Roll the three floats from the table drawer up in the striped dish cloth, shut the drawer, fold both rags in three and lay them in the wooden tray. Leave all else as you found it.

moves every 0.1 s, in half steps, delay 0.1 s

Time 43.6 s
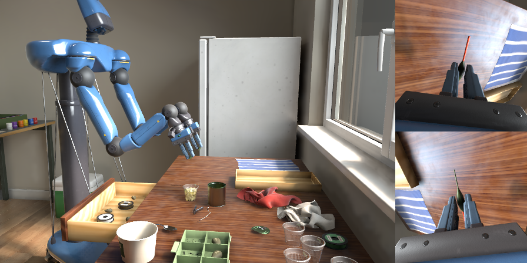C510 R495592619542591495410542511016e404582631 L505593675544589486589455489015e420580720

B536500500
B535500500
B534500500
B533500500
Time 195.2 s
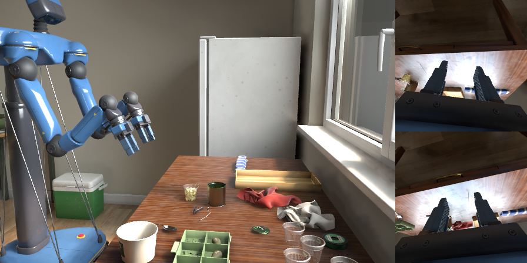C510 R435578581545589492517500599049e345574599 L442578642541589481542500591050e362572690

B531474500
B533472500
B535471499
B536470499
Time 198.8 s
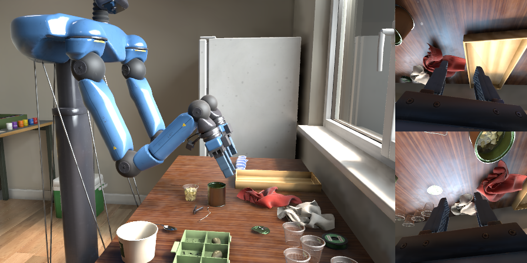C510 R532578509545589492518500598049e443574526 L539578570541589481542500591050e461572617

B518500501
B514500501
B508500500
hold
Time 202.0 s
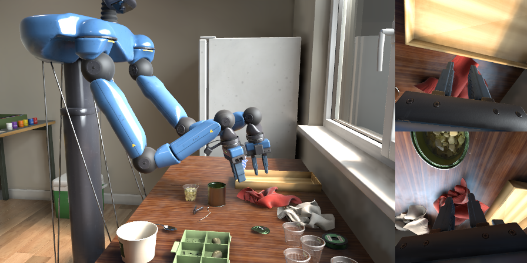C510 R541593538526596504475503597025e454572533 L566595562517599497598483494029e489554605

R502520510500490509500 L515526485505532511500
R501520506500494509500 L512526488505530511500
R500520504499496507500 L511526491505526511500
R499520503499498507500 L508528492502520510500
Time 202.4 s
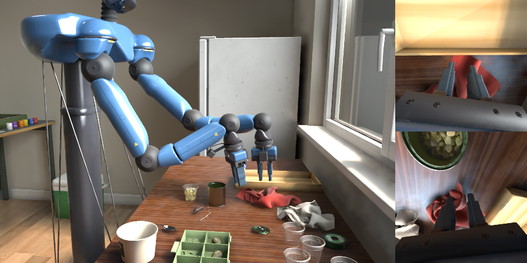C510 R542598540519598505468501595025e457571534 L570602559506600499594494467026e497542600

R500518500501498506500 L504528494501516508500
R500514500500498504500 L500524496501512506500
R499510498 L499518498501508506500
R498506501 L500510500
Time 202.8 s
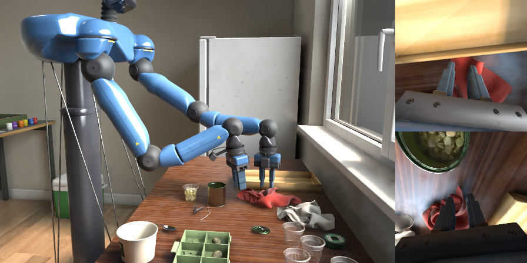C510 R542601540515599505467500594025e458571534 L570607558501600500591499459026e501536598

R498502501
hold
hold
R499504498499500503500 L498502501
R499510498 L498506501
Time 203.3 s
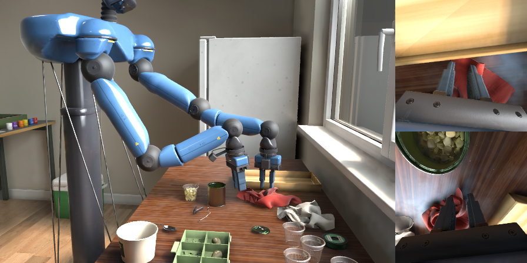C510 R542602540515599505467500594025e458571534 L570608558500600500591500458026e503533598

R500514500499500503500 L500508500
R497518499499500503500 L500510500
R499520498500500504500 L498510501
R499520498498500505500 L498510501
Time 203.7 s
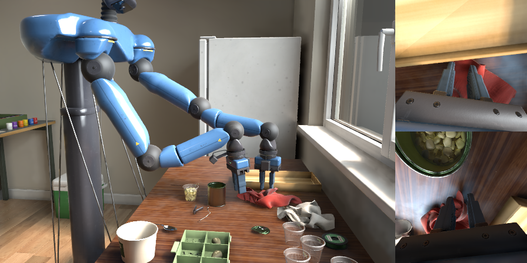C510 R541605540513599504467500594025e458571534 L570610558500600500591500458026e503531597

R499520498 L498512501
R499520498499500503500 L500512500
R497516499500500504500 L500508500
R499510498499500503500 L500504500
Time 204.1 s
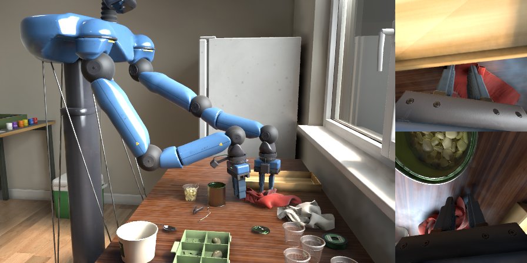C510 R541611539509600503467500594025e458570534 L570612558500600500591500458026e505527596

hold
hold
hold
R501500502500500500494 L498504501500500500492
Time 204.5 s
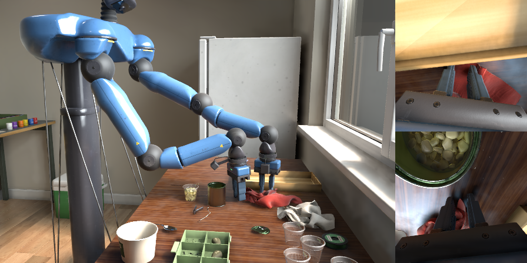C510 R541611539508600503467500594025e458570534 L570612558500600500591500458026e505527596

hold
hold
hold
hold
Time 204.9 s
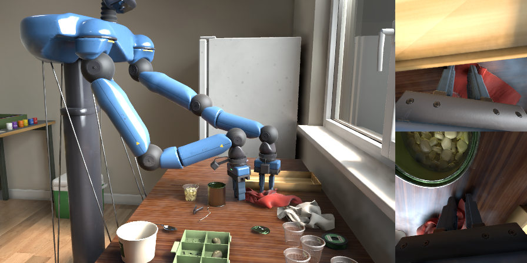C510 R541611539508600503467500594019e458570534 L570612558500600500591500458020e505528596

hold
R500500500500500500492 L496504502500500500492
R499500503 L495504502
R499500503500500500496 L495504502500500500496
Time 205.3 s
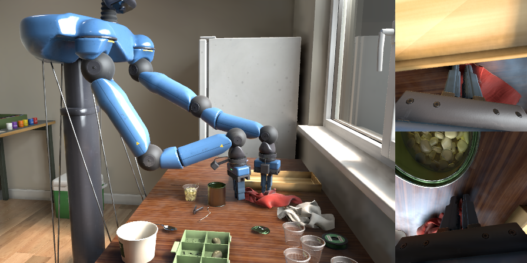C510 R541612539508600503467500594011e458570534 L570612558500600500591499458011e503531597

hold
R500500500500500500497 L498506501501500502497
hold
hold
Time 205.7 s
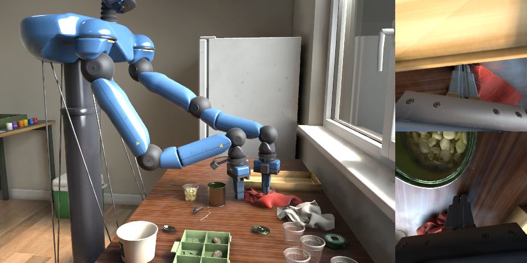C510 R541611540508600503467500594002e458570534 L570612558500600500591500458002e504531597

hold
hold
R503490501499494498500 L496498502
R505478502500488496500 L496490502499498498500
R510464502499482494500 L497478503
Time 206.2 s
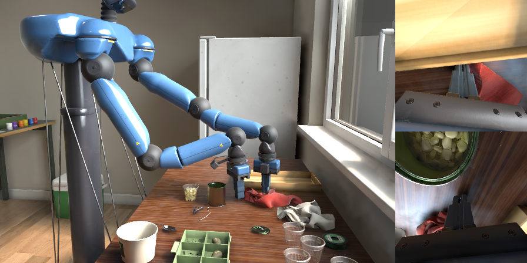C510 R542609540510599503463501593002e458571534 L569612558500600500591500459002e502535598

R512454501499478492500 L495468504500496496500
R511454500496472491500 L494464507499494494500
R510458498496468491500 L494464507499494494500
R512460497494468492500 L493462510499496494500
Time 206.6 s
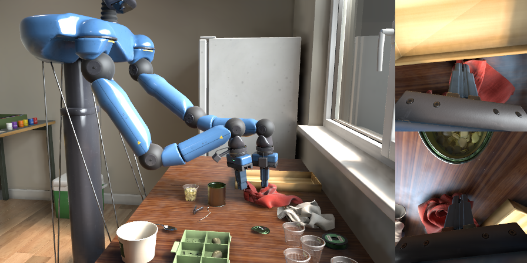C510 R544599540516599504445506583002e460570534 L568604559505600499592495462002e497543601

R514462496491470491500 L492464512497496493500
R511464495490470491500 L493466518496494491500
R510466493488468492500 L492466521498494490500
R510470493485468491500 L491466524497494488500
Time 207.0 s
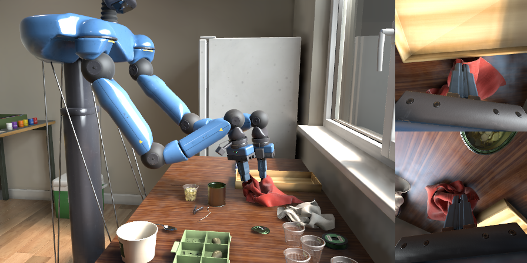C510 R547591538522598501427516567002e462568535 L567596563512599497593488466002e492551604

R509474491484470489500 L492468526495492489500
R509478490484470489500 L491470530494492487500
R509482490483470490500 L490470533496494486500
R507486490481474491500 L490474531496494486500
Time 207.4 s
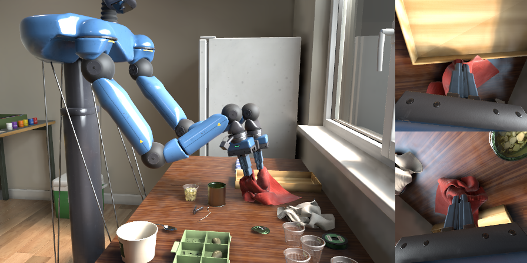C510 R549587537529596495417527548002e462568535 L565590569521598494593479471002e487557608

R504490489481476491500 L491478528494494487500
R504494489486482493500 L493484523496496491500
R504496494491488495500 L496490515498498495500
L499496507
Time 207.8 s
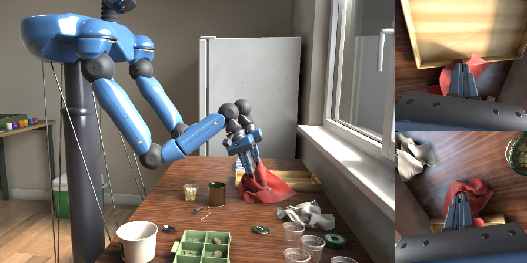C510 R550585535535593489412537530002e460570536 L563585574529595492592470475002e482563613

hold
hold
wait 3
L500498500
R500494500 L500494500
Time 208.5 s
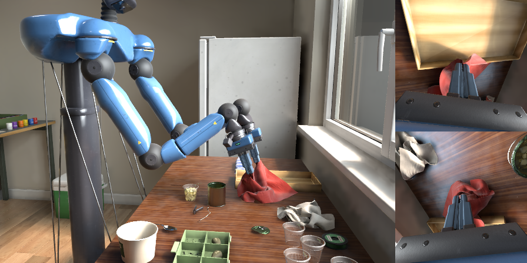C510 R550585534536593489412538529002e460570536 L563585575529595492592470476002e482563613

R500484500e500484500 L500484500e498486501
R498474501e498472501 L500472500e498472501
R497464499e498462501 L500464500e498464501
R497458499e502460499 L498458501e498462501
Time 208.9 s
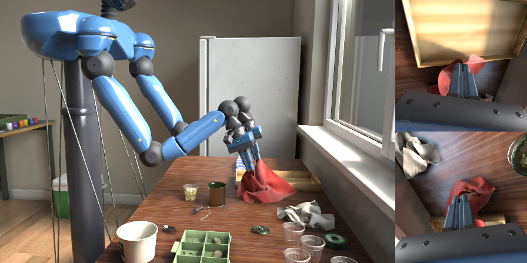C510 R550581534536593489412538529002e460567536 L563582575529595492592470476002e482560613

R500448500e507456501 L498448501e501458497
R500452500e504458500 L500452500e501460497
R500460500e501460502 L500460500e499462498
R500462500e500460500 L500462500e498462501
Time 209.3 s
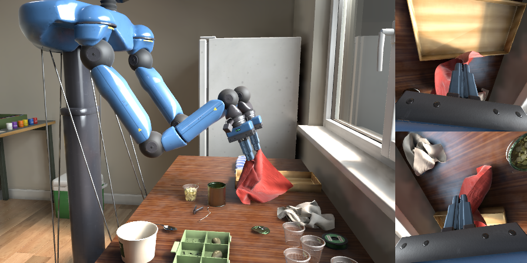C510 R550571534536593489412538529002e460557536 L563571575529595492592469476002e482551613

R500460500e500460500 L500460500e498460501
R500458500e501458502 L500458500e498460501
R500460500e500458500 L500460500e498460501
R500460500e500458500 L500460500e497460499
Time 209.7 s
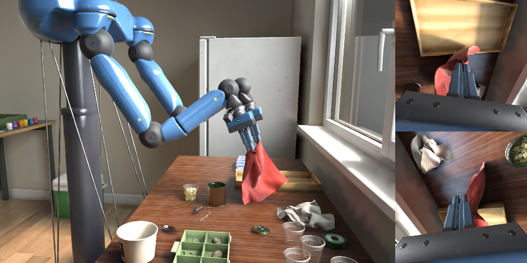C510 R550561534536593489412538529002e460546536 L563561575529595492592469476002e482539613

R498458501e500460500 L498458501e497460499
R498456501e501460502 L498456501e497460499
R500462500e500460500 L500462500e498462501
R500462500e500460500 L500462500e498462501
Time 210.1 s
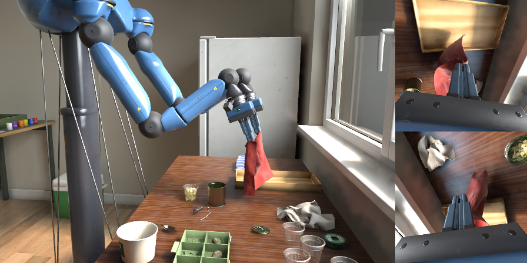C510 R550553534536593489412538529002e460539536 L563553575529595492592470476002e482533613

R500458500e500460500 L500458500e499460498
R500458500e500460500 L500458500e497460499
R498462501e500460500 L500460500e497462499
R498460501e500460500 L500460500e497462499
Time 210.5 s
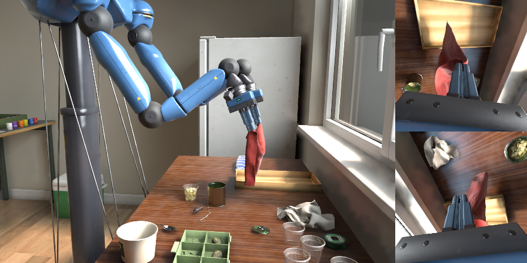C510 R550543534536593489412538529002e460528536 L563543575529595492592469476002e482521613

R500458500e500460500 L500460500e497462499
R500462500e500460500 L498462501e497462499
R500468500e497462499 L498468501e496464502
R500478500e496468500 L500478500e495470502
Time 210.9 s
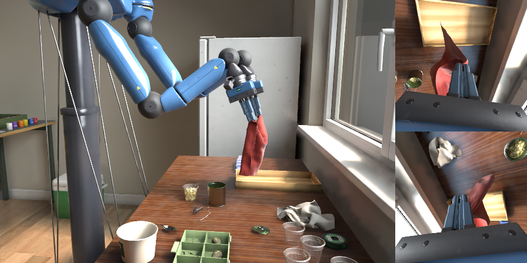C510 R550535534536593489412538529002e460519536 L563535575529595492592470476002e482513613

R498488501e496482500 L500488500e496484502
hold
R500498500
hold
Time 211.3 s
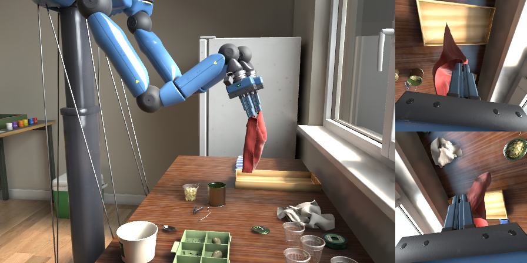C510 R550533534536593489412538529002e459517536 L563533575529595492592470476002e482511613

hold
hold
hold
hold
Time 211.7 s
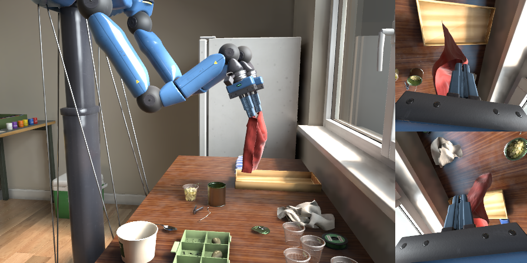C510 R550533534536593489412538529002e459517536 L563533575529595492592470476002e482511613

hold
hold
hold
hold
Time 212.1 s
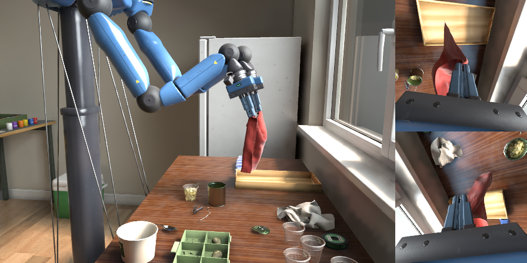C510 R550532534536593489412538529002e459517536 L563533575529595492592470476002e482511613

hold
hold
hold
hold
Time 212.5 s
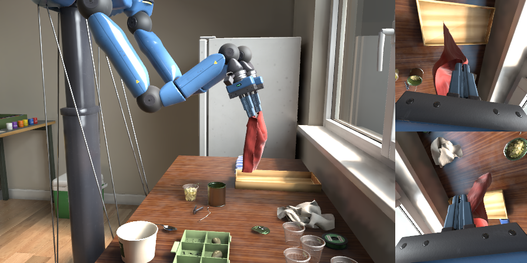C510 R550532534536593489412538529002e459517536 L563533575529595492592470476002e482511613

hold
hold
hold
hold
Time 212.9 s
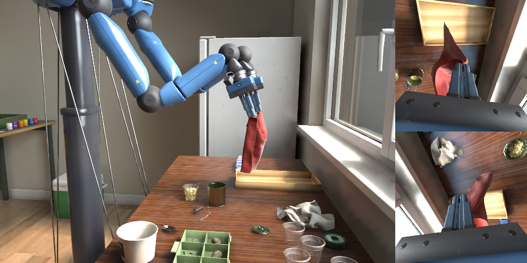C510 R550532534536593489412538529002e459517536 L563533575529595492592470476002e482511613

hold
hold
hold
hold
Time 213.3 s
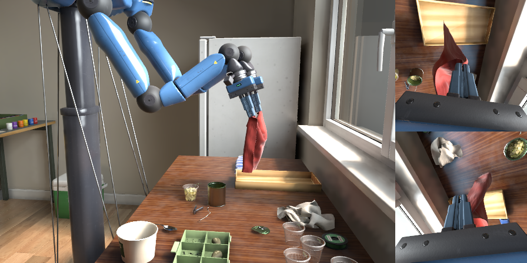C510 R550532534536593489412538529002e459517536 L563533575529595492592470476002e482511613

hold
hold
hold
hold
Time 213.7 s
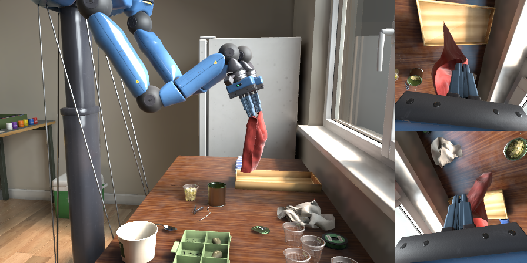C510 R550532534536593489412538529002e459517536 L563533575529595492592470476002e482511613

hold
hold
hold
hold
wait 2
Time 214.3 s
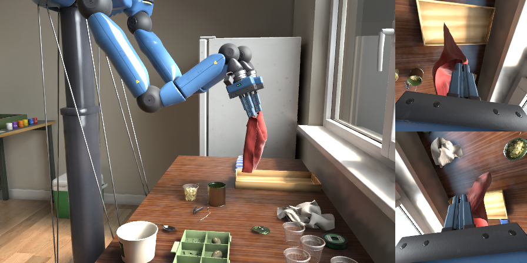C510 R550532534536593489412538529002e459517536 L563533575529595492592470476002e482511613

hold
hold
hold
hold
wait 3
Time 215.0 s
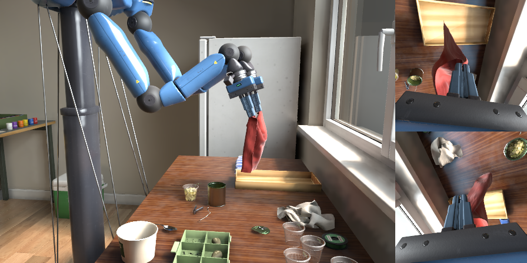C510 R550532534536593489412538529002e459517536 L563533575529595492592470476002e482511613

hold
R498500510498498501500 L497500512501498497500
R494500522 L492500527500498496500
R490500537499496498500 L487500545498498495500
R485500550498494496500 L482498558498496495500
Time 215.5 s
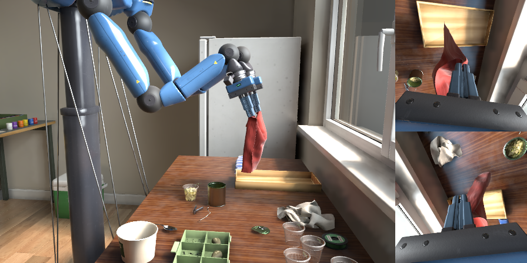C510 R550533537536593488412538528002e459517537 L562533578531595492592468476002e480512615

R479500557498492496500 L475500568499494494500
R477500556499492498500 L472500569499494494500
R473500553501494497500 L466500567499496494500
R470500551501494497500 L465500564499496494500
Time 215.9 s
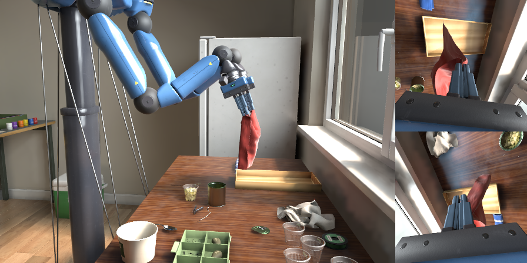C510 R546533548538592489411540523002e455519541 L558533592536593492591463480002e473518623

R466500548499494498500 L461502561499496494500
R463500545499494498500 L457502561500498496500
R458500545499494498500 L452500560500498496500
R456500544499496498500 L451500557500496496500
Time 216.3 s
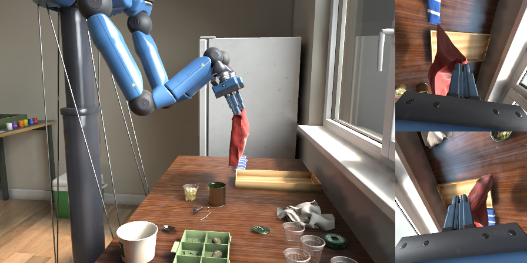C510 R538533559541591491411542519002e450521543 L549533606540591492590459482002e462524630

R456500539501496497500 L448500551500498496500
R455502533501496497500 L450500544498498496500
R465502524 L462500532
R478500514500498500500 L474500520
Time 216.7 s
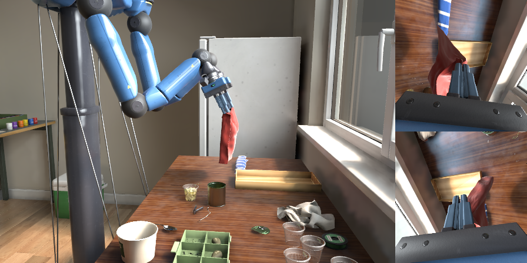C510 R529533568543590492411543516002e442524545 L538533618543590492588456485002e449527635

R490500507 L487502510502500499500
hold
L502500499
hold
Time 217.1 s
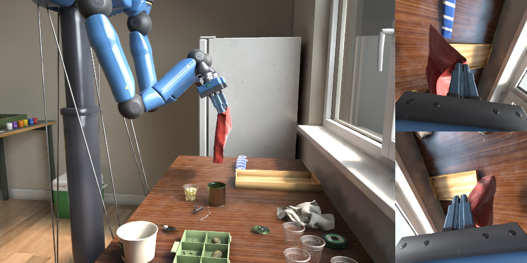C510 R525533570543590492411543515002e440524545 L534533621544590493588455485002e445528636

hold
hold
hold
hold
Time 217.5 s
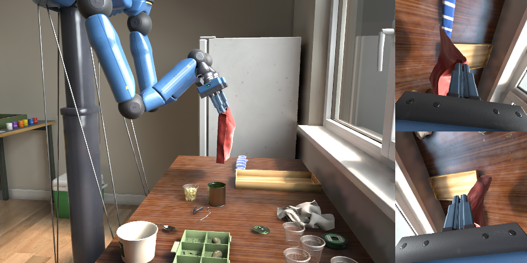C510 R525533570543590492411543515002e441524545 L534533621544590493588456485002e445528636

hold
hold
hold
hold
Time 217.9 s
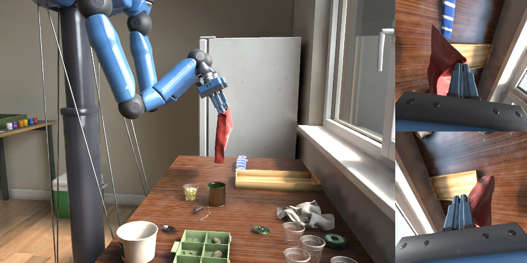C510 R526533570543590492411543515002e441524545 L534533620544590493588456485002e445528636

hold
hold
hold
hold
